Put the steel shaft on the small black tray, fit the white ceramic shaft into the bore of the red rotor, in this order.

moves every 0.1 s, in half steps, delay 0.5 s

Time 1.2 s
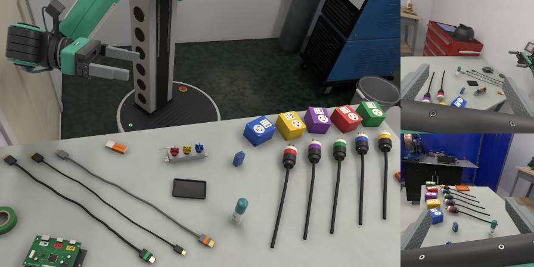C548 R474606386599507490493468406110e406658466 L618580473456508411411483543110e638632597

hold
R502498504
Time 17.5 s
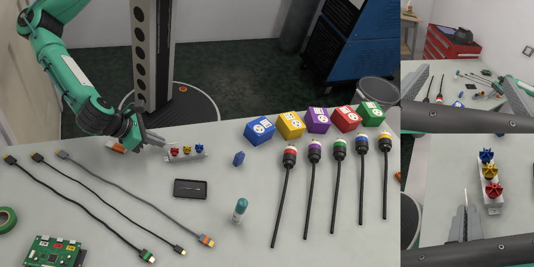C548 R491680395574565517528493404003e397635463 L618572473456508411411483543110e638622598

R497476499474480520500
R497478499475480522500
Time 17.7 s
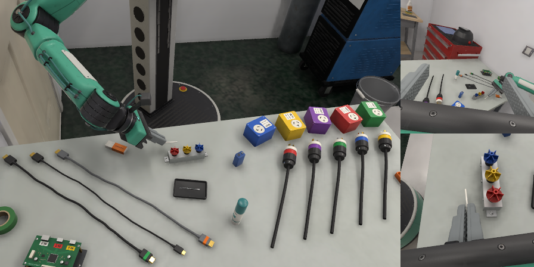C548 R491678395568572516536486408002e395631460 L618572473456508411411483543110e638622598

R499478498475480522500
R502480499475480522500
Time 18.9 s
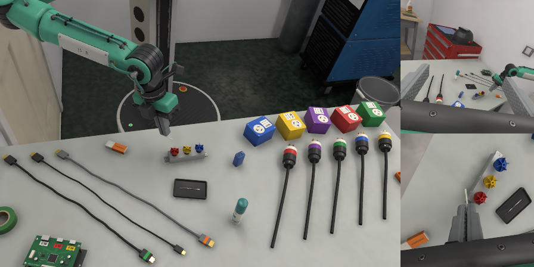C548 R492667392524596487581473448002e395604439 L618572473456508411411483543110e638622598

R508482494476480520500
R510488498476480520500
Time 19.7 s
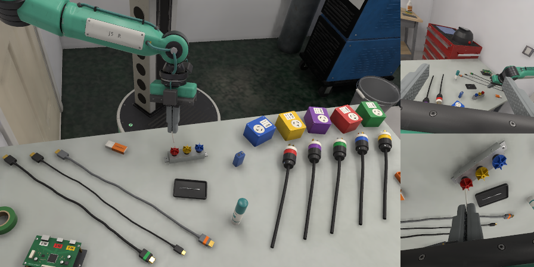C548 R497661389503590456598489484002e404597427 L618572473456508411411483543110e638622598

hold
hold
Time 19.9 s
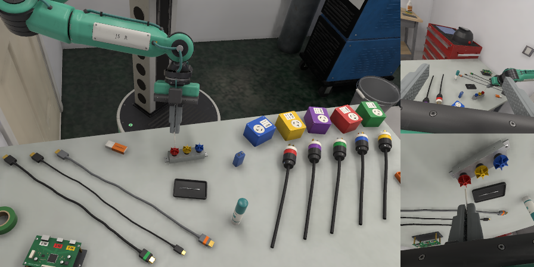C548 R499661388500586448599495491002e407603428 L618572473456508411411483543110e638622598

hold
hold
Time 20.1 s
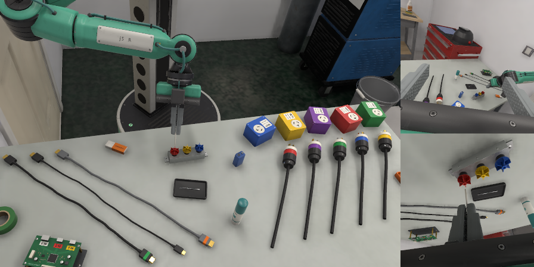C548 R499662388498583445600498494002e408606428 L619572473456508411411483543110e638622598

hold
R497498503
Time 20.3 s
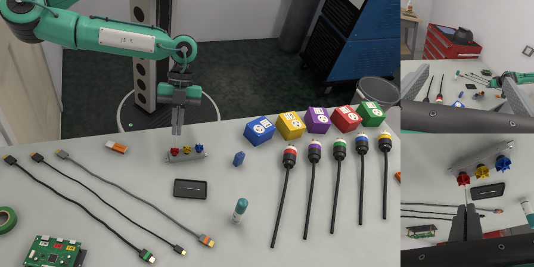C548 R499662387498582443600499496002e408607428 L618572473456508411411483543110e638622598

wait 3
R499500503
R499504503499500503500
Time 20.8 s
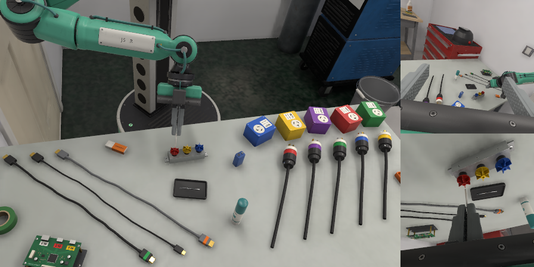C548 R499662388498582443600499496002e408607428 L618572473456508411411483543110e638622598

R499506503
R501506502
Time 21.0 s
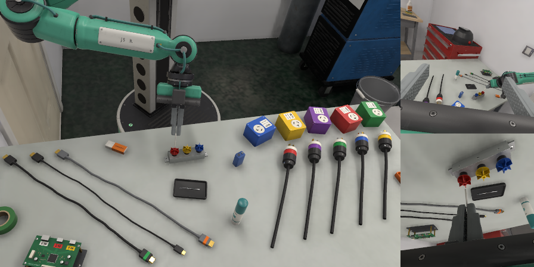C548 R499662388498582443600499496002e408606428 L618572473456508411411483543110e638622598

R501504502
R500504504
R500504504
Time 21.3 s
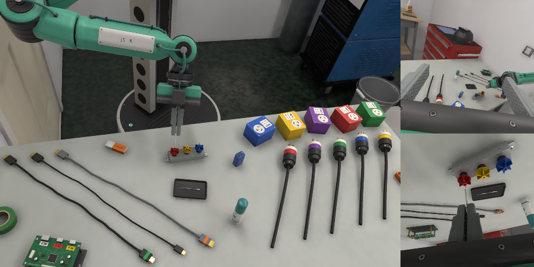C548 R499663388498582443600499496002e408606428 L618572473456508411411483543110e638622598

R499504503
R499504503
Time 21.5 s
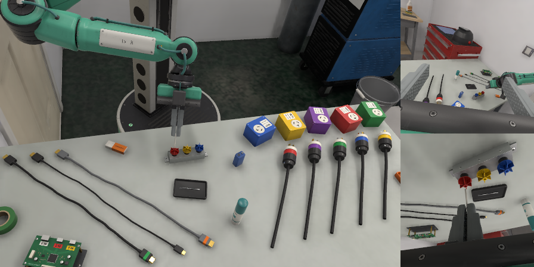C548 R499663388497582443600500496002e408607428 L618572473456508411411483543110e638622598

R499504503
R499504503
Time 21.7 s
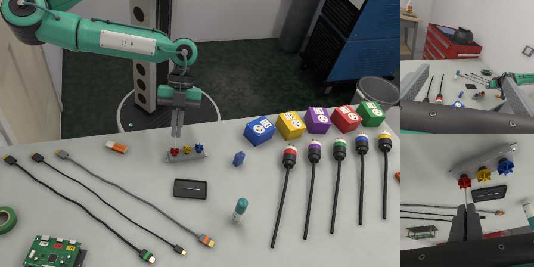C548 R499664387497582443600500496002e408608428 L618572473456508411411483543110e638622598

hold
hold
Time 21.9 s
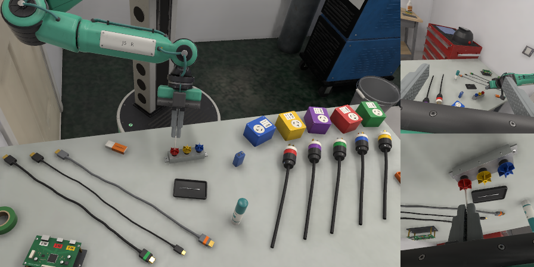C548 R499665388497582443600500496002e408608428 L618572473456508411411483543110e638622598

hold
hold
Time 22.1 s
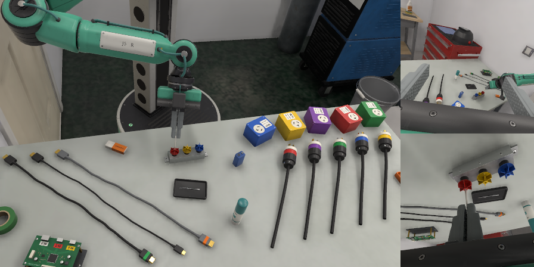C548 R499665388497582443600500496002e408609428 L618572473456508411411483543110e638622598

R499500503
R500502504
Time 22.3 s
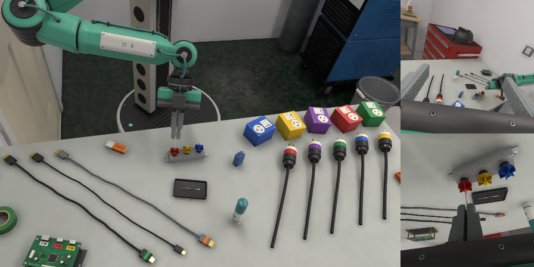C548 R499666388497582443600500496002e408609428 L618572473456508411411483543110e638622598

R500504504
R499504503
R499504503
R499506503
R501506502
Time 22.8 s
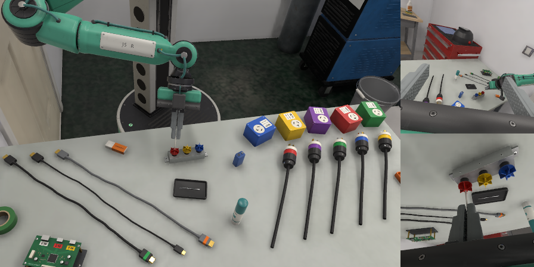C548 R499666388497582443600500496002e408609429 L618572473456508411411483543110e638622598

R501506502
R499506503
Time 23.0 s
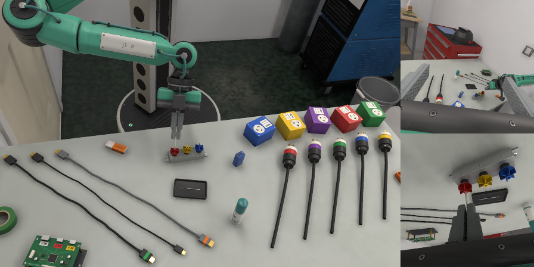C548 R499667388497582443600500496002e409610429 L618572473456508411411483543110e638622598

R499508503
R499508503
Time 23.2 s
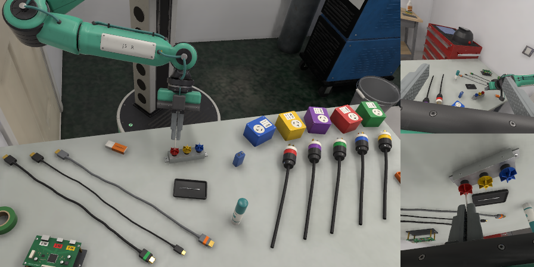C548 R499667388497582443600500496002e409610429 L618572473456508411411483543110e638622598

R499508503
R501508502
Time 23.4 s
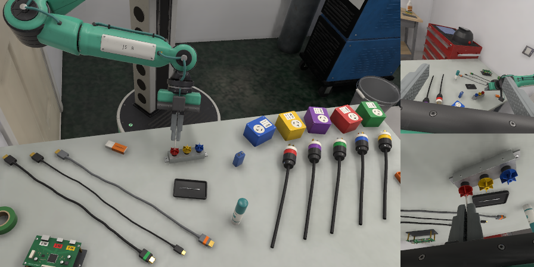C548 R499668388497582443600500496002e409611429 L618572473456508411411483543110e638622598

R501508502
R499508503
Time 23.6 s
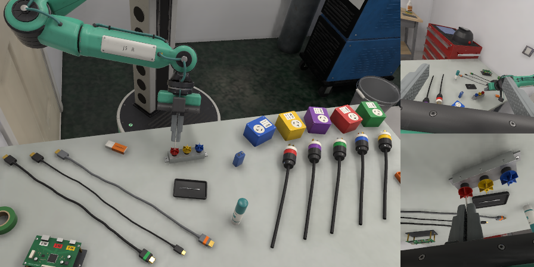C548 R499669388497582443600500496002e409611429 L618572473456508411411483543110e638622598

R499510503
R499510503
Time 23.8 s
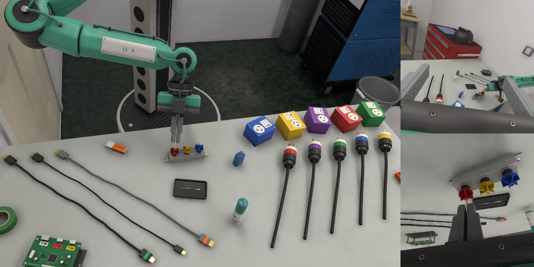C548 R499670388497582443600500496002e409612429 L618572473456508411411483543110e638622598

R499508503
R499506503
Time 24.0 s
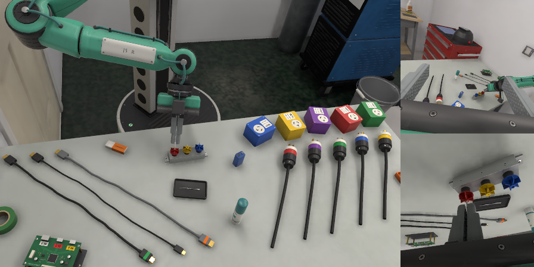C548 R499671388497582443600500496002e409612430 L618572473456508411411483543110e638622598

hold
R500502504
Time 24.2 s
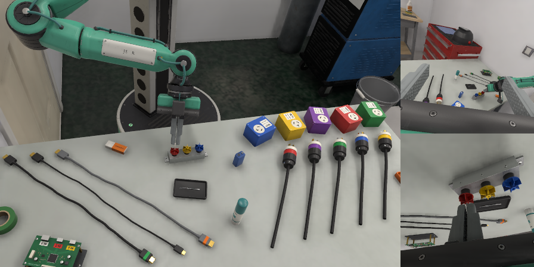C548 R499672388497582443600500496002e409613430 L618572473456508411411483543110e638622598

hold
hold
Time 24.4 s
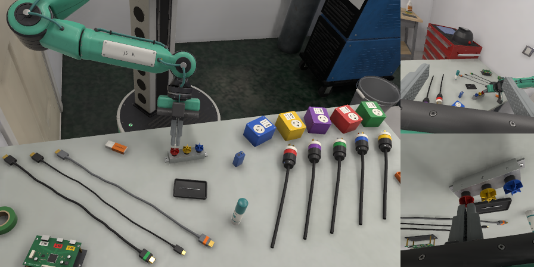C548 R499674388497582443600500496002e409614430 L618572473456508411411483543110e638622598

R499498503
hold
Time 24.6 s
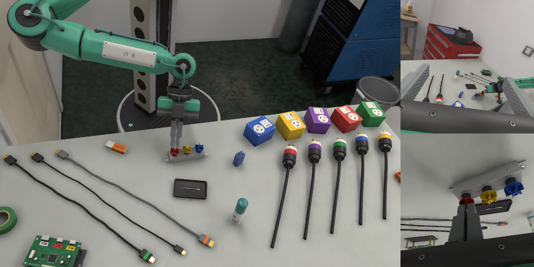C548 R499675388497582443600500496002e409614430 L618572473456508411411483543110e638622598

hold
hold
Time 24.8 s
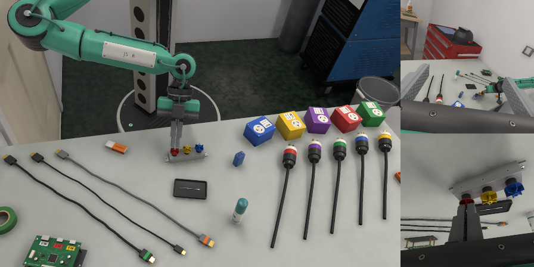C548 R499675388497582443600500496002e409614430 L618572473456508411411483543110e638622598

R499498503500500500516
hold
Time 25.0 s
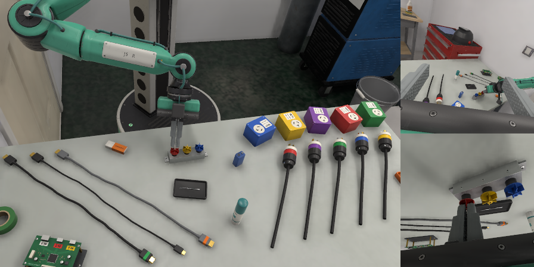C548 R499675388497582443600500495002e409614431 L618572473456508411411483543110e638622598

hold
hold
R500494504
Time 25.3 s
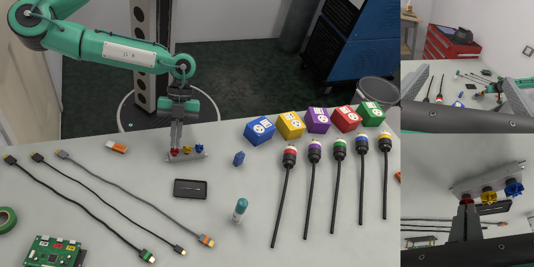C548 R499675388497582443600500496002e409614430 L618572473456508411411483543110e638622598

R500486511
R501468517
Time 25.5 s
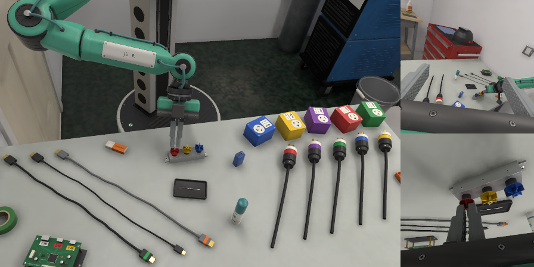C548 R499675388497582443600500496016e409614430 L618572473456508411411483543110e638622598

R501442526499500503500
R502428530
R502432528
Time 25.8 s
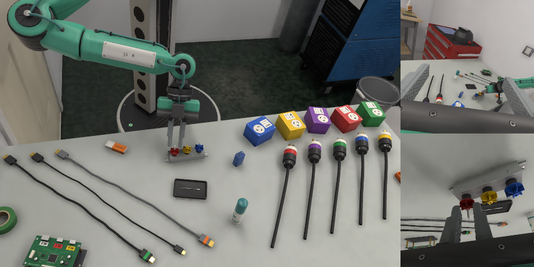C548 R499675388497582443600500496018e409614430 L618572473456508411411483543110e638622598

R501446522
R500460515
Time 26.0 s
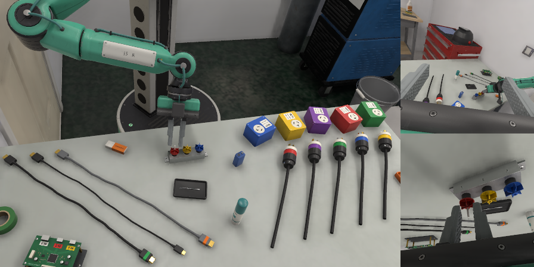C548 R499674388497582443600500496018e409614430 L618572473456508411411483543110e638622598

R500476511
R499488507500500500500
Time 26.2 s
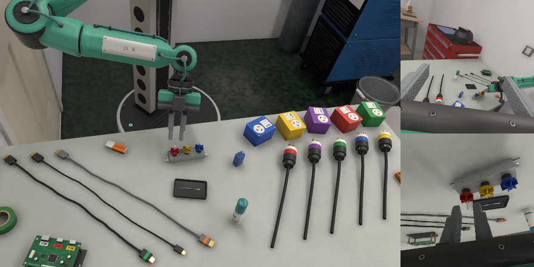C548 R499668391497582443600501496018e409612429 L618572473456508411411483543110e638622598

hold
hold
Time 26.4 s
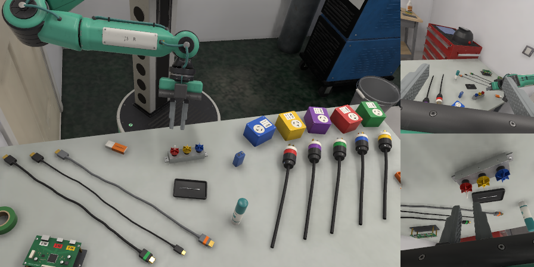C548 R500661394497582443600501496018e409609428 L618572473456508411411483543110e638622598

hold
hold
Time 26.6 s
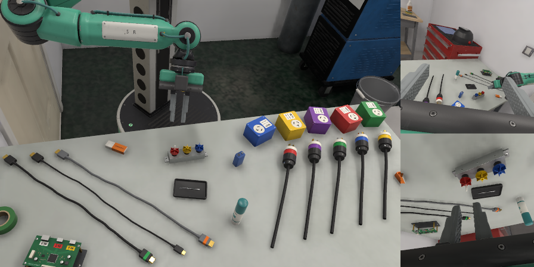C548 R500656395497582443600501496018e409607428 L618572473456508411411483543110e638622598

hold
hold
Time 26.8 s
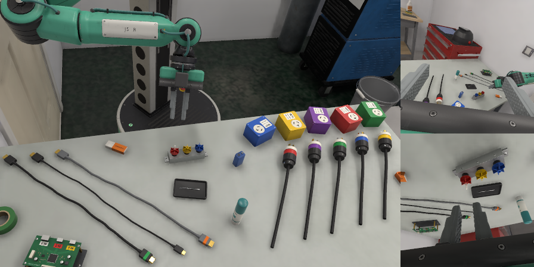C548 R500655396497582443600501496018e408607428 L618572473456508411411483543110e638622598

hold
hold
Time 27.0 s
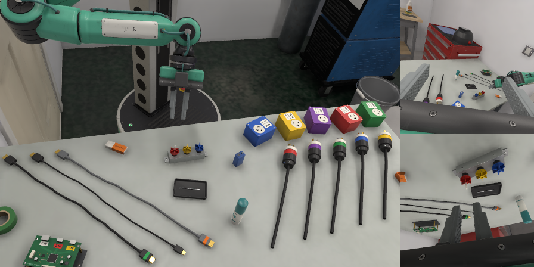C548 R500655396497582443600501496018e408607428 L618572473456508411411483543110e638622598

hold
hold
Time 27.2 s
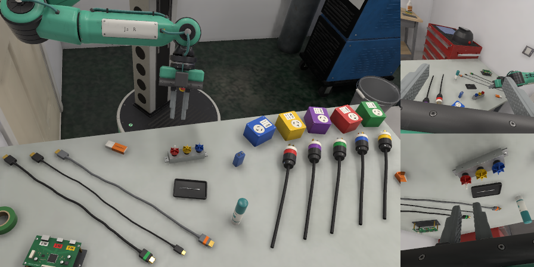C548 R500655396497582443600501496018e408607428 L618572473456508411411483543110e638622598

hold
hold
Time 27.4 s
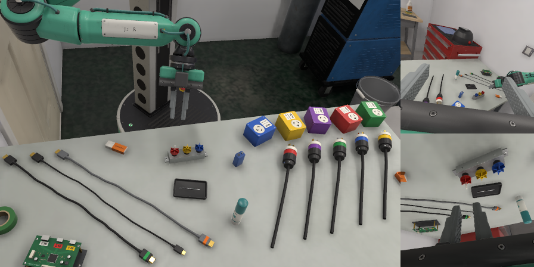C548 R500655396497582443600501496018e408607428 L618572473456508411411483543110e638622598

hold
hold
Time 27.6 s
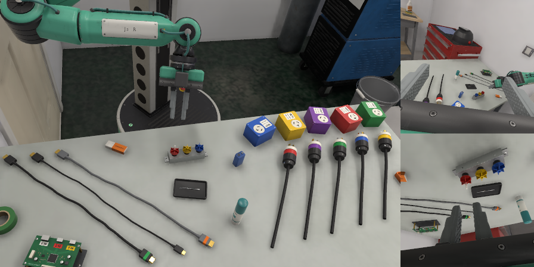C548 R500655396497582443600501496018e408607428 L618572473456508411411483543110e638622598

done
